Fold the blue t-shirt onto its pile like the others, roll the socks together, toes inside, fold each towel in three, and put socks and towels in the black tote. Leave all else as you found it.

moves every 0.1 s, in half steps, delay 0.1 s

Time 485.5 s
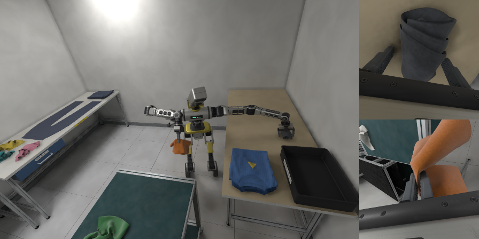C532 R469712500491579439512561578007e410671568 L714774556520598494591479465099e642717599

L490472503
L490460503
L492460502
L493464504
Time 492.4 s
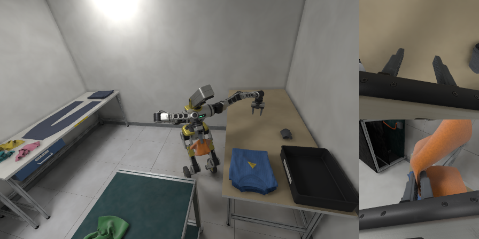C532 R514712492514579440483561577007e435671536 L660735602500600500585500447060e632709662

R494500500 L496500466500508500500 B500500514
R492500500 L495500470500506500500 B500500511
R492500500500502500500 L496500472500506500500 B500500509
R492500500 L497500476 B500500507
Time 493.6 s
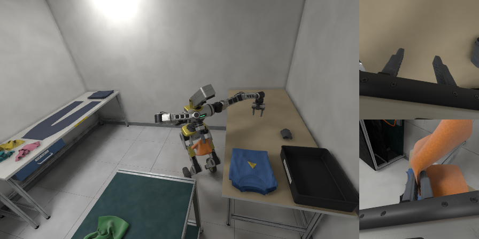C532 R517712492515579441481561577007e437671532 L659735598500600500583500444060e636710659

hold
hold
hold
hold
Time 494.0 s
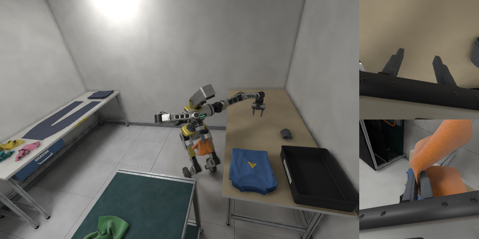C532 R517713492515579441481561577007e437672532 L659735597500600500583500444060e636710658

hold
hold
B500500503
B500500511
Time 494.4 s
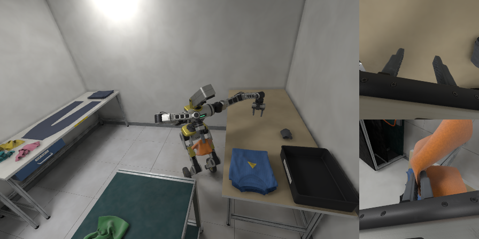C532 R517713492515579441481561577007e437672532 L659735597500600500583500444060e636710658

B500500521
L501500502 B500500532
B500500541
R502500501 B500500550
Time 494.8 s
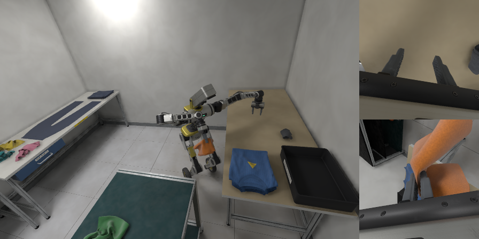C532 R524713493519579442477561576007e442672528 L660735606500600500586500449060e633710666

L501500502 B500500558
B500500565
B500500570
B500500575
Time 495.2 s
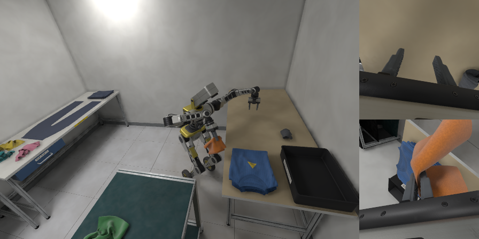C532 R545713497528579446464561571007e458671517 L660735631500600500593500464060e623710685

B500500578
R500498500500498500500 B500500580
B500500581
R500500500 L498500501 B500500580
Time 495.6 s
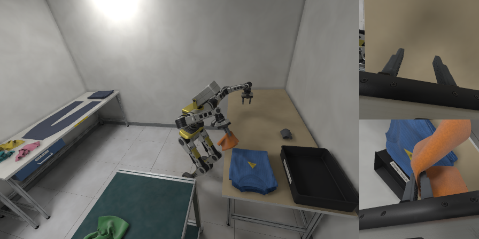C532 R572713507540579454449561560007e483671507 L653735665500600500599500487060e605710709

B500500578
B500500574
B500500570
B500500564
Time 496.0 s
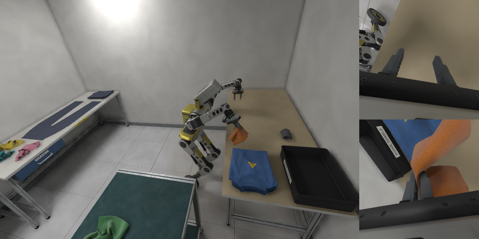C532 R596713524550579465436561547007e509672503 L637735696500600500599500511060e580710728

L502500499 B500500557
B500500549
B500500540
B500500531
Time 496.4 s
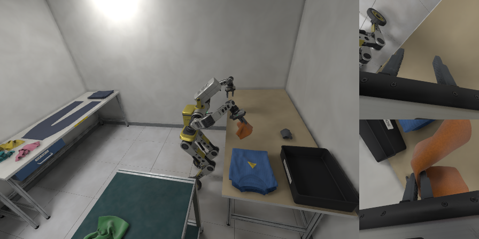C532 R611713540555579474429561535007e529672504 L622735717500600500596500528060e560710738

R499500498 L499500498 B500500521
L501500498 B500500511
R498500499500500500500
hold
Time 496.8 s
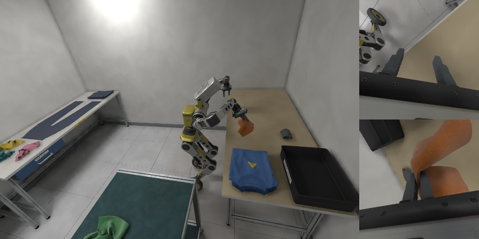C532 R616713547557579478426561530007e537672505 L615735724500600500594500534060e552710741

hold
hold
hold
hold
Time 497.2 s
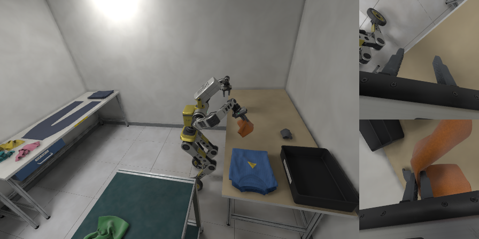C532 R616713547557579478427561530007e537672505 L615735724500600500594500534060e552710741

hold
hold
hold
hold
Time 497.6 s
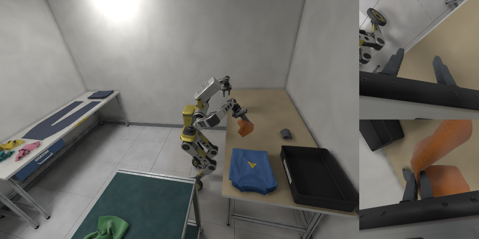C532 R616713547557579478427561530007e537672505 L615735724500600500594500534060e552710741

hold
hold
hold
hold
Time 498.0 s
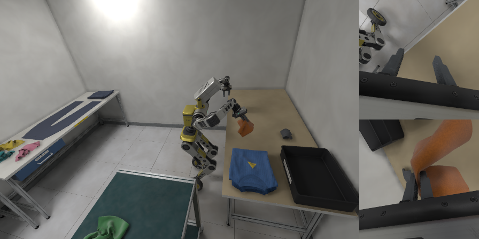C532 R616713547557579478427561530007e537672505 L615735724500600500594500534060e552710741

hold
hold
hold
hold
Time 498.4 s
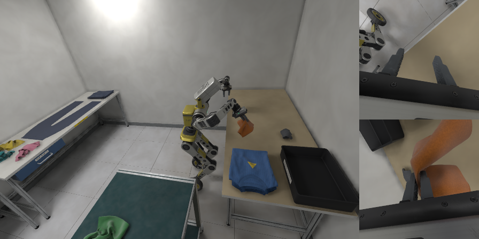C532 R616713547557579478427561530007e537672505 L615735724500600500594500534060e552710741

hold
hold
hold
hold
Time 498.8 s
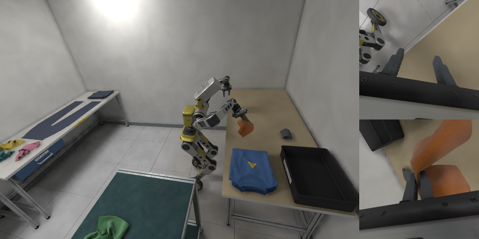C532 R616713547557579478427561530007e537672505 L615735724500600500594500534060e552710741

hold
hold
hold
hold
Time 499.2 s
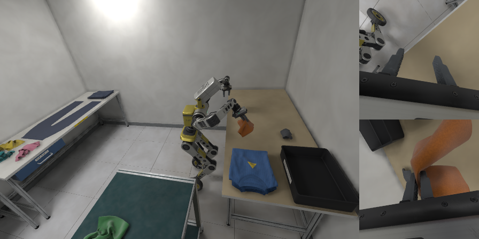C532 R616713547557579478427561530007e537672505 L615735724500600500594500534060e552710741

hold
hold
hold
hold
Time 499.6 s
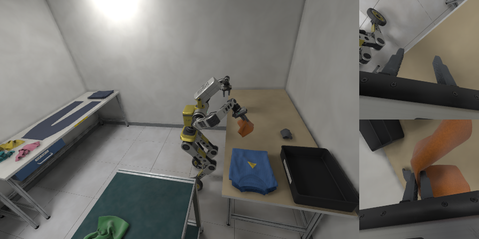C532 R616713547557579478427561530007e537672505 L615735724500600500594500534060e552710741

hold
hold
hold
hold
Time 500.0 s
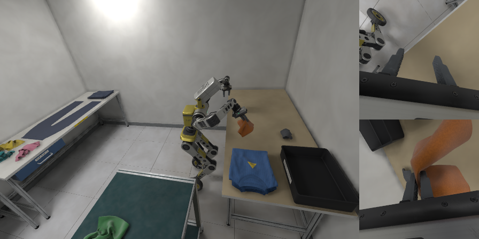C532 R616713547557579478427561530007e537672505 L615735724500600500594500534060e552710741

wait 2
Le494492500
Le494484500
Le489478499
Le489476499
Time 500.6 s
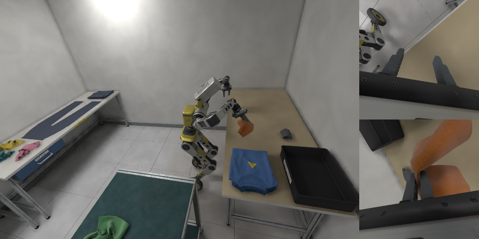C532 R616712547557579478427561530007e537671505 L615735724500600500594500534060e551708741

Le491476499
Le487470498
Le486466496
Le484462495
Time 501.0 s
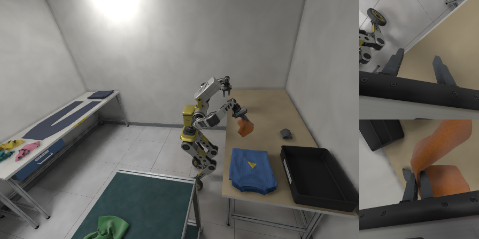C532 R616712547557579478427561530007e537672505 L615735724500600500594500534060e549702741

Le489462493
Le487458491
Le486454488
Le487450485
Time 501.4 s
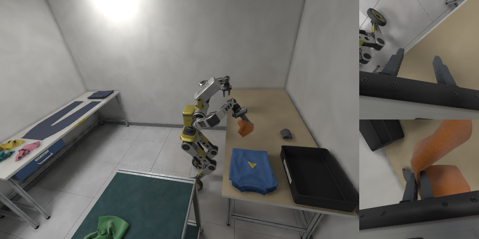C532 R616712547557579478427561530007e537672505 L615735724500600500594500534060e546694739

R519506509500498500500 L508500477500504500500e505468488
R548512521499496498500 L518498449500508500500
R567520528497494497500 L524502430498512501500
R570518531497494497500 L525502425498512501500
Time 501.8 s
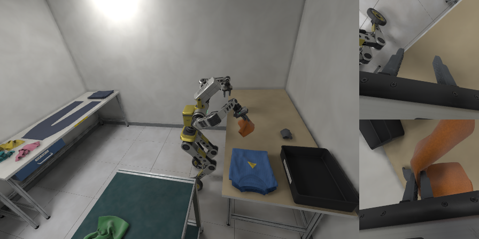C532 R621714549557579478427561529007e541672508 L617734718500600501595500532060e548688737

R568518529499494496500 L523500426499512498500
R570518529499494496500 L524498428499512498500
R570518529499494496500 L526498427500512500500
R568518529499494496500 L526500427500512500500
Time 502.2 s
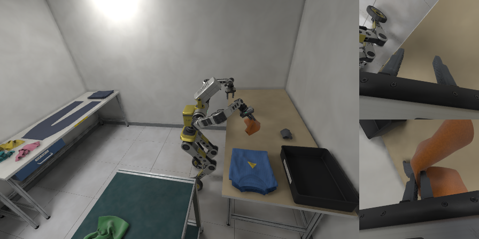C532 R636718556560578480427563526007e553673515 L622735702500600500597500523060e559689735

R568518529499494496500 L525500425498512499500
R568516529498494494500e545512545 L525498425498512499500
R568516529496494495500 L525498425498512499500
R568518529 L525498425499512498500
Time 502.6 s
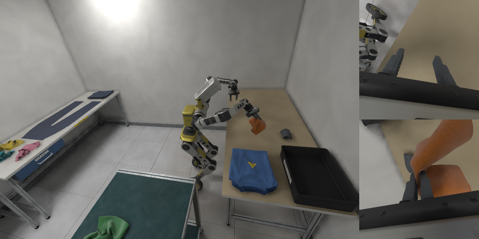C532 R651722562562576481428565522007e563676524 L628735687500600500599500514060e568678727

R560524525499496496500 L523498432499514498500
R548528519498498494500 L520498442500518500500e535486464
R538532514498498494500 L515498447498518501500e533496471
R535534512 L514500450498518499500
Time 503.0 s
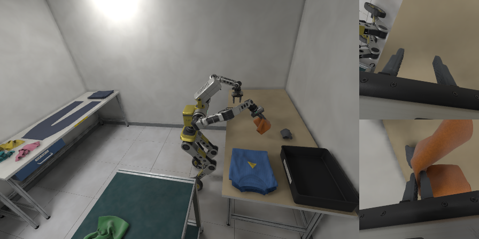C532 R663727567565574482429567520007e571681533 L632734672500600501600500503060e577672717

R535534512499500496500 L513500448499520498500
R536534514498500494500 L513500448500520500500
R536534514498500494500 L513500448500518500500
R537534512 L513500448498518501500e529500466
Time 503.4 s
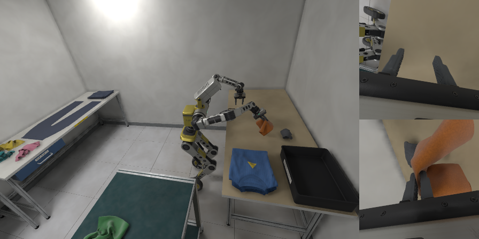C532 R671734570567572481430569520007e576687539 L635734661500600500599500488060e583669709

R536532514499498496500 L513498448499518498500e533510471
R536532514498498494500 L514500450499518498500e534516473
R526524509 L510500464500512500500e523512480
R511510503
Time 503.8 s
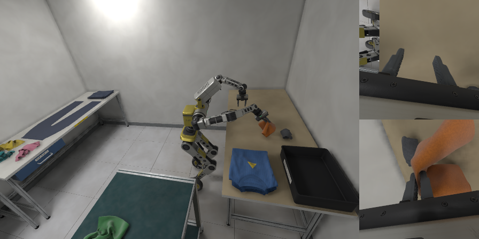C532 R679742573569570481432571519007e580694546 L639734649500600500597500475060e590671702

hold
R499498502499500498500 L500500500
hold
R500500500
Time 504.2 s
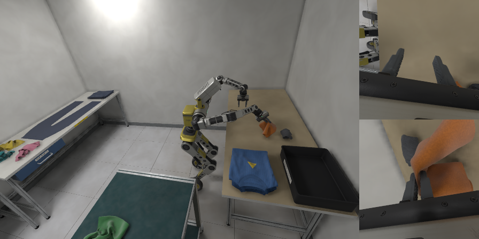C532 R680743574569570481433572519007e581696547 L639734648500600500596500473060e591671701

hold
hold
L500500500500502500500
hold
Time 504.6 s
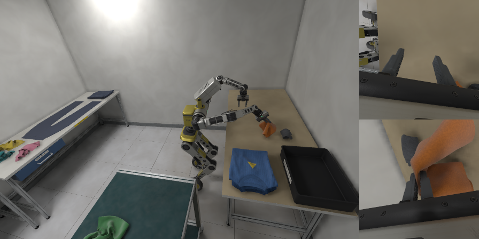C532 R680743574569570481433572519007e581696547 L639734648500600500596500473060e591671701

R499498498
hold
hold
hold
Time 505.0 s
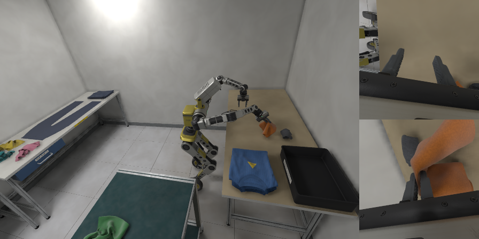C532 R680743574569570481433572519007e581695547 L639734648500600500596500472060e591671701

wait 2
R494504502499500498500
R487508504
R485510505499500496500
R485510505
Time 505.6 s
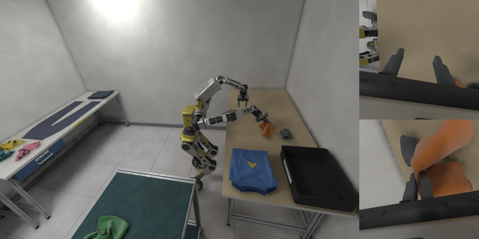C532 R678744574570569481434572519007e581695546 L639734648500600500596500473060e591671701

R485510505
R485508505499500498500
R485508505499500496500
R485508505
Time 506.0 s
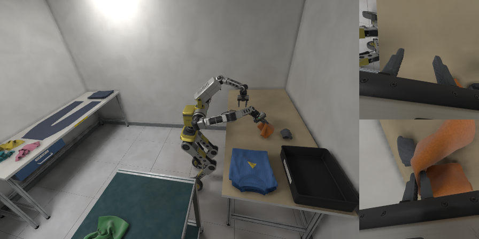C532 R675746575571568480435574518007e580694544 L639734648500600500596500473060e591671701

R483510505499500496500
R483512505
R483512505497500497500
R482510503
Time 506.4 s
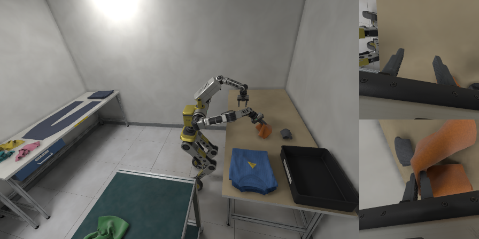C532 R671749576572566480436575518007e579693542 L639734648500600500596500473060e591671701

R481510506499500496500
R481510506
R481510506499500496500e498492499
R483510505e498492501
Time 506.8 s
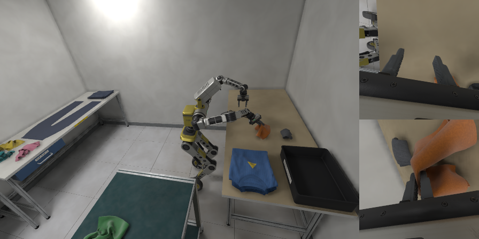C532 R667751577574564479438577518007e578692541 L639734647500600500596500472060e591671701

R483510505499500496500
R481510506
R481510506499500496500
R483510505
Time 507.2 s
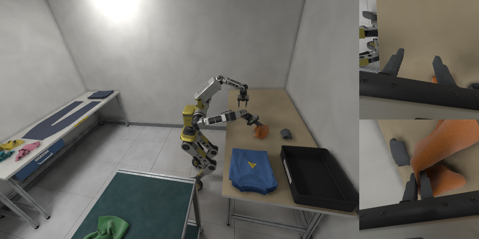C532 R663753579575562479440578517007e578691540 L639734647500600500596500472060e591671701

hold
hold
R500500500
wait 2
R500500500
R496502501499500498500
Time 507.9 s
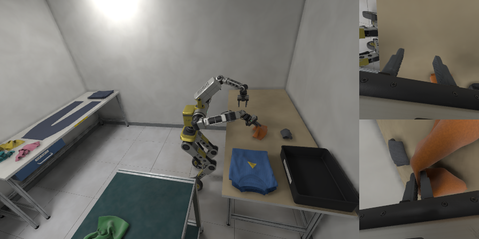C532 R661754579576562479440579517007e578691540 L639734648500600500596500473060e591671701

R489506504
R485508505
R483510507499498498500
R483510507
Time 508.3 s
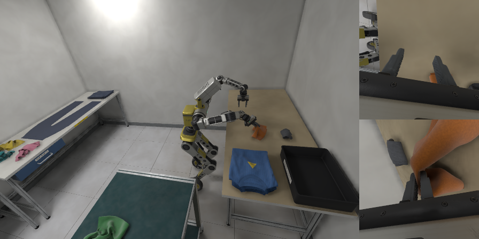C532 R659755580576561479441579517007e578691540 L639734648500600500596500473060e591671701

R483510507499500498500
R483508507
R483508507499500498500
R483508507
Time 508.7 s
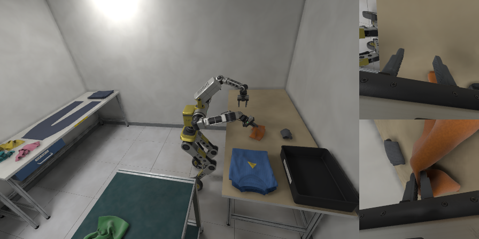C532 R655757581577561479442580517007e578691539 L639734648500600500596500473060e591671701

R483510507499500498500
R484510509
R483510507499500496500
R483508507
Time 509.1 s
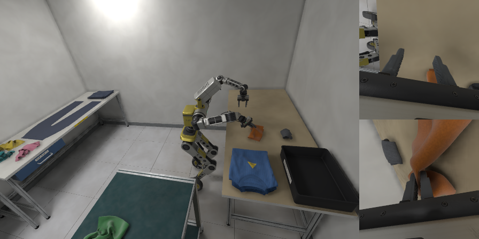C532 R652760583577560479443580516007e578692540 L639734648500600500596500472060e591671701

R483508507
R487506506
hold
hold
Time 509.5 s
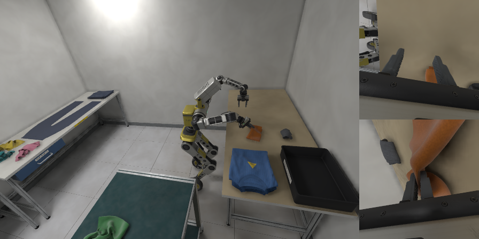C532 R648761584578559479443581516007e578692540 L639734648500600500596500472060e591671701

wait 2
R496504501
R490508503e500494506
R489510504e500494508
R489508504e501502504
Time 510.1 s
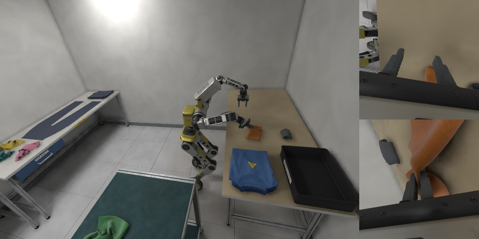C532 R648762585578559479443581516007e578692541 L639735647500600500596500472060e591671701

R489508504
R489508504
R490508503
R489510504
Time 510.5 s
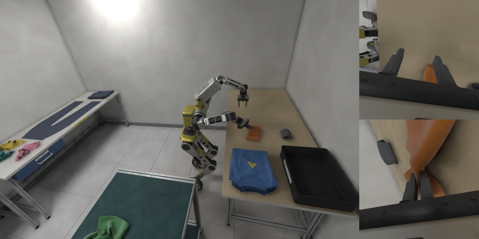C532 R645764585578559479443581516007e579693541 L639734648500600500596500473060e591671701

R489510504
R489510504
R490510501
R488510502
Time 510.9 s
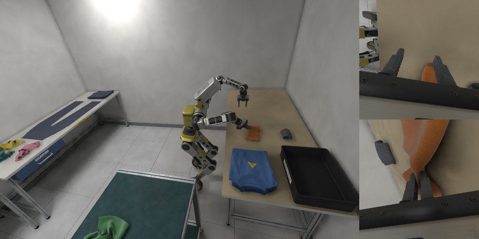C532 R643766586578559479443581516007e579694542 L639734648500600500596500473060e591671701

R489510504
R489510504
R490510503
R490510503
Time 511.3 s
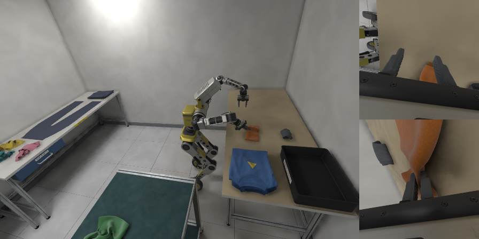C532 R640768587578559479443581516007e579695542 L639734648500600500596500472060e591671701

R489510504
R489510504
R489510504
R490510503
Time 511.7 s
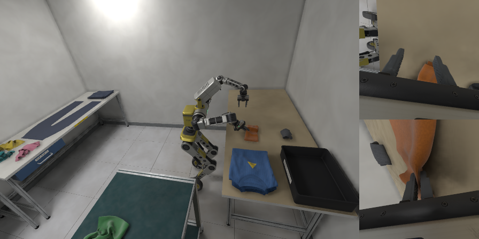C532 R638770587578559479443581516007e580696542 L639734647500600500596500472060e591671701

R494506502
hold
hold
R498500501500500500514
